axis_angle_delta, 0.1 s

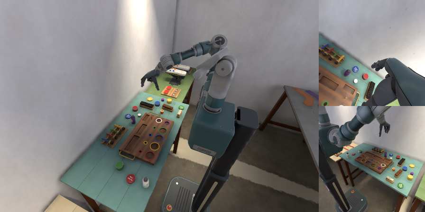R 467 -235 1179, 0 0 -100, 100 0 0, 96, tips 15 -12 123, 24 105 124, 6 106 125, -10 40 70, -21 38 62. Base. Camera 84 564 1754, 28 -71 -64, -92 -39 3

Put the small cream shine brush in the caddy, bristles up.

position: -1.0 -1.1 -1.5; rotation: -0.07 -0.97 -0.22 0.1; gripper: 8.1; thumb: 0.0 1.1 0.1; index: 0.0 -1.5 0.1; middle: 0.0 -1.2 0.0; ring: 0.0 0.1 -0.4; little: 0.1 0.0 -0.3
base: 0.0 0.0 0.0
